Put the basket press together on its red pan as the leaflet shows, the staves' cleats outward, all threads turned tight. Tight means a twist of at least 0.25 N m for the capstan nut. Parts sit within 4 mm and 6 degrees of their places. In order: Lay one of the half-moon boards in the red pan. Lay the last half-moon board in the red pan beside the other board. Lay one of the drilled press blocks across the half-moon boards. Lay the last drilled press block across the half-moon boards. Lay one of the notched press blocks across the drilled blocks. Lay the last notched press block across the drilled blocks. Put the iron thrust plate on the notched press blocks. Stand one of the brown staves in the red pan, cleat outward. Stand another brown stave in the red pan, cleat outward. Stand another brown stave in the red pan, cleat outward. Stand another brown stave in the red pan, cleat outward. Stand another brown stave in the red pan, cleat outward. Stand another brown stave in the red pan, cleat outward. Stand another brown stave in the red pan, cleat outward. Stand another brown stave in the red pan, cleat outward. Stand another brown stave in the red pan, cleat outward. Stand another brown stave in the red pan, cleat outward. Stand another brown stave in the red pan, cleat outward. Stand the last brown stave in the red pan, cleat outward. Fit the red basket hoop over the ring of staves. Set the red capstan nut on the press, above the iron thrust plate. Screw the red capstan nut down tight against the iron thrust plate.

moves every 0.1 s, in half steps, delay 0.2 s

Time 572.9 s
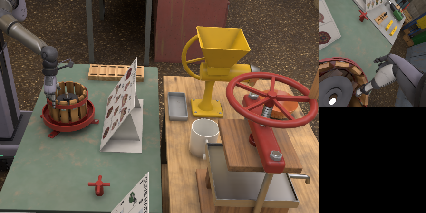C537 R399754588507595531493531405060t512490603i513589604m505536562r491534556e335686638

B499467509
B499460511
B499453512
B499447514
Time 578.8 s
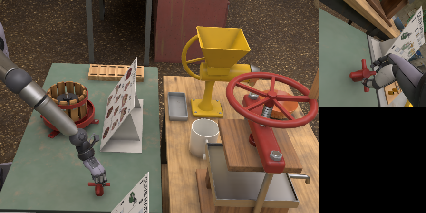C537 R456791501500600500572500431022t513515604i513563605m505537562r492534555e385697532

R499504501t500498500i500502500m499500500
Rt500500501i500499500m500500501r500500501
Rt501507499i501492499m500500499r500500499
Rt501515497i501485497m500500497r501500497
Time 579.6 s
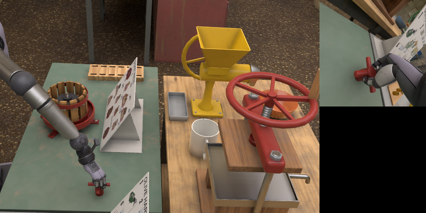C537 R456795501500600500572500431015t512519604i513557605m505537559r492534552e387699533

Rm500500497r500500498
Rr500500498
hold
Rm500500498r500501498
R497480503
R497448503500502500500
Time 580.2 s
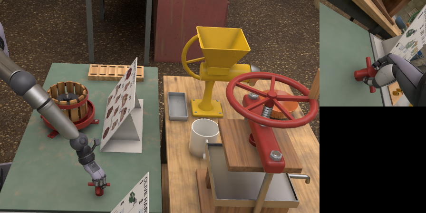C537 R456795501500600500572500431015t512519604i513557605m505537555r492534549e387699533

R489418521500504500500m500501499r499501499
R475400553500508500500
R462398589500512500500
R452404617500514500500
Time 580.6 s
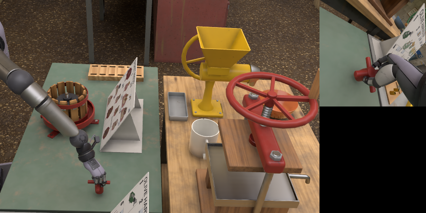C537 R455787502500600500571500430015t512520604i513557605m505537553r492535548e381691528

R446414633499516501500e453452478
R441420640499518501500
R440422642499518501500
R438422640500516500500
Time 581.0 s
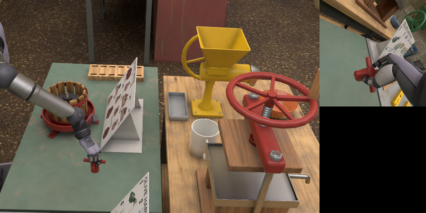C537 R448772520500600500566500424015t512520604i513557605m505538553r491535547e372683524

R434424639500514500500
R433424637500512500500e507448529
R430426637499512501500e517452536
R429432638499512501500
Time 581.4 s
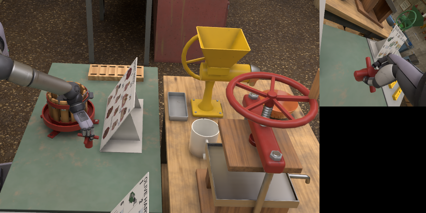C537 R439760543501600500559500419015t512520604i513557605m505538553r491535547e372673527

R427440643499512501500
R427448645499514501500
R427454648500514503500
R425458650500514503500
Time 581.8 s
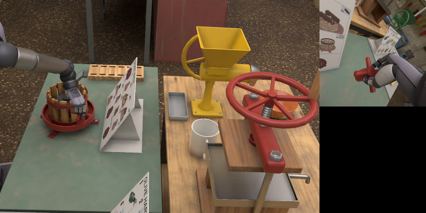C537 R428750565501600499553499415015t512520604i513557605m505538553r491535547e378665536

R424462651501514501500
R422466652501514501500
R424476645500514503500
R429490636500514503500
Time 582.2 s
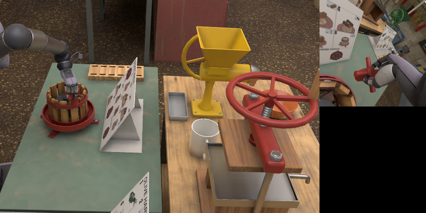C537 R417743589501600499546499411015t512520604i513557605m505538553r491535547e386657555

R443512609500512503500
R461538570
R479546536
R490534512
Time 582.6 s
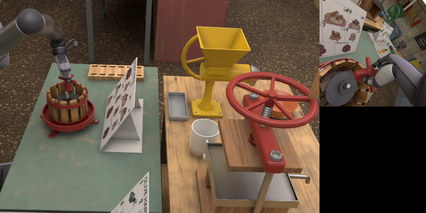C537 R407742610500600498539498408015t512520604i513557605m505538553r491535547e391655574

hold
hold
hold
hold
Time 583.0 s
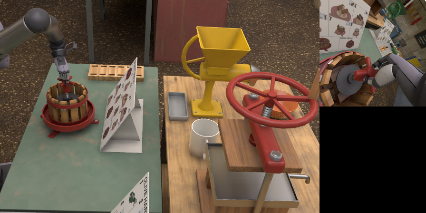C537 R405748612499600499538499408015t512520604i513557605m505538553r491535547e393657578

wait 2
R499502501499500499500
R497508503
R497514503
R497516503
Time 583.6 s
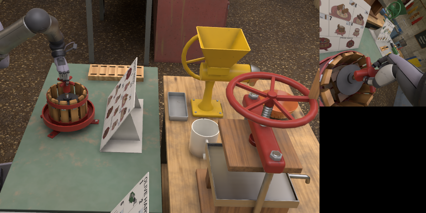C537 R405748612500600499538499408015t512520604i513557605m505538553r491535547e393658578

R499516501
R499514501
R499510501
hold
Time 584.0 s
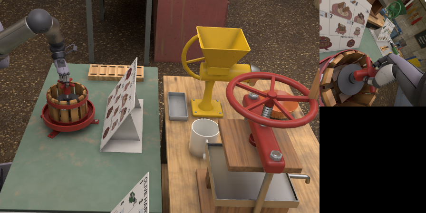C537 R405751612500600498538498408015t512520604i513557605m505538553r491535547e395659580

hold
hold
hold
R500496503500540500500
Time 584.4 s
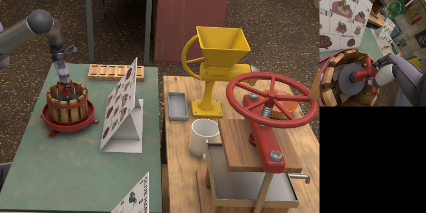C537 R405753612500600498538499408015t512520604i513558605m505538553r491535547e395660580

R500496503500578500500
R500496503500608500500
R500498503500618500500
R499498501500622500500
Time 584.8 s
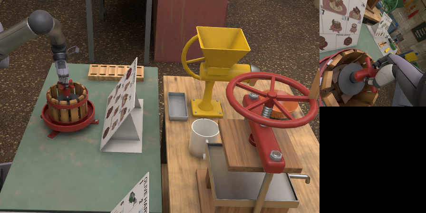C537 R405753612500600499514499401015t510520604i513558605m505538553r491535547e396662581

R499498501500624500500t505515496i502484495r500501499
R499498501500624500500
R500498503500624500500
R500498503500624500500
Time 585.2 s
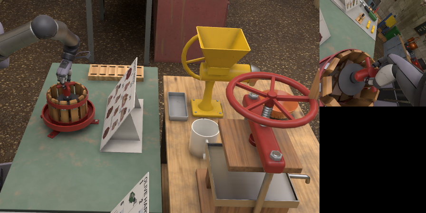C537 R405753612499600499449499414015t510520604i513558605m505538553r491536547e399666577

R501498501500618500500
R501496501500586500500
R501498501500550500500t503511498i501487497
Rt501504499i500495499
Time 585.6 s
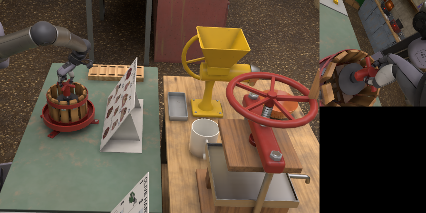C537 R405753612499600500406499465014t511521604i513558605m505538553r491536547e398668569

R500500503500506500500t500499500i500501500
Rt500497500i500502500
Rt500496500i500502500
Rt500496500i500502500
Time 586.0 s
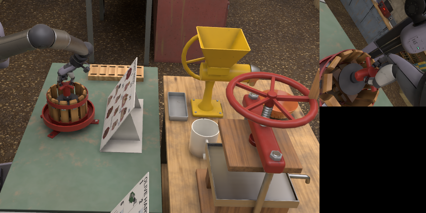C537 R405753612499600500402499479016t511520604i513561605m505538553r491536547e398668567

hold
R499498501
Rt500498500m500499503r500499503
Rt501499500m500500505r500499504
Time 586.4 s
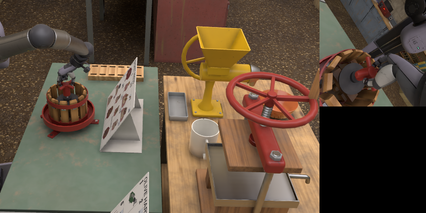C537 R405753612498600500402499479022t511516604i513563605m505538553r491536547e398668567

Ri500501500m500500505r500499504
Rm500500505r500499505
Rm500500504
Rm500499504r501499504
hold
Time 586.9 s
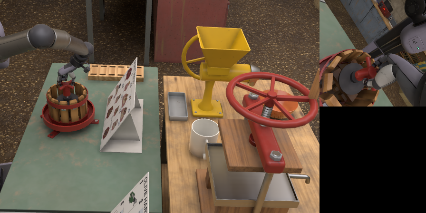C537 R405753612498600500402499479022t512515604i513564605m505537559r491535552e398668567

R499486501m500500501
R499462501
R497454503
R497464503
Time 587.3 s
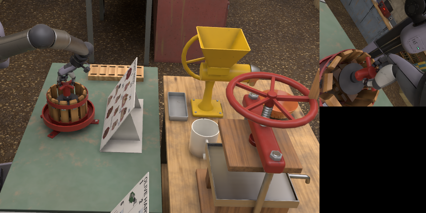C537 R405752612498600500402499479022t512515604i513564605m505536562r492534555e398667567

hold
R499494501
hold
hold
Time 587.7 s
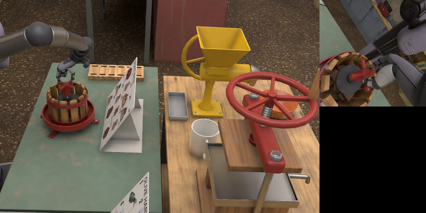C537 R405747612499600500402499479022t512515604i513564605m505537562r492534555e396665566

Rt501499501
Rt513506501i500508500m500500505r500500501
Rt535523494i502529495m499509527r499499513
Rt544541481i505542487m498545543r497521540
Rt532554467i507545478m498582525r494564540
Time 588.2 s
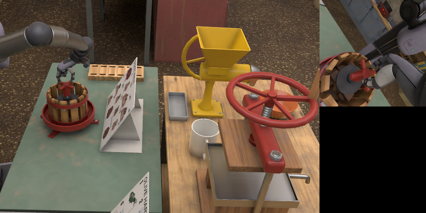C537 R405747612498600500402499479022t519517605i513568606m505536565r492534556e396665566

Rt505553462i507526485m500583496r494582516
Rt489537473i505512491r496570487
Rt488517489i503505495m501511493r499527487
Rt496502500i499494505m500494504r500507495
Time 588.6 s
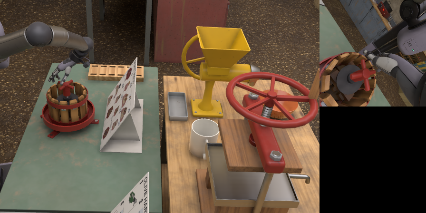C537 R405747612498600500402499479028t559576570i520615587m503618595r486600597e396665566

Rt496489508i493470519m499461517r501481511
Rt491478510i492441522m500427499r503440509
Rt481467507i495434513m501426473r506421480
Rt473462497i499451502m502451461r505440457
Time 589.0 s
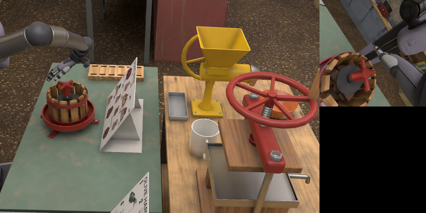C537 R405747612498600500402499479008t548580570i517601598m503601603r486606594e396665566

Ri501474496
Rt487485495i501492498m501496490r501496481
Rt494494497i500498499m500499494
R503498503i500499500
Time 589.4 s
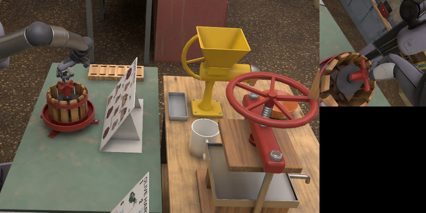C537 R405747612498600500402499479000t524541570i514542605m505537567r491534558e396665566

R525500512499500499500t498499499r500500499
R546506520500500497500
R549522521
R536536513500500497500
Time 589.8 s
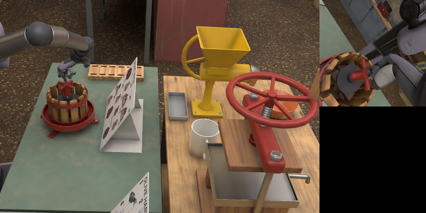C537 R407747613499600500402499479000t519538568i514541605m505537563r492534556e397666568

R524532491
R516520470
R497506446
R475502431
